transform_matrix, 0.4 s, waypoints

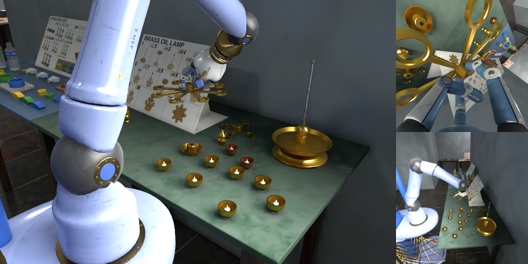R 510 142 201, 11 69 -71, 11 70 70, 29, tips 0 28 103, 20 5 149, -19 4 149. Base. Camera -198 -422 500, 71 54 -44, 61 -80 0
matrix: -0.988 0.106 0.113 0.510 0.155 0.704 0.693 0.142 -0.006 0.703 -0.712 0.201; gripper: 0.029; thumb: 0.000 0.028 0.103; index: 0.020 0.005 0.149; middle: -0.019 0.004 0.149
base: 0.000 0.000 0.000

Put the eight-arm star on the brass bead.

matrix: -0.879 0.330 0.343 0.572 0.476 0.620 0.624 0.018 -0.007 0.712 -0.702 0.293; gripper: 0.015; index: 0.003 0.002 0.143; middle: -0.003 0.003 0.144
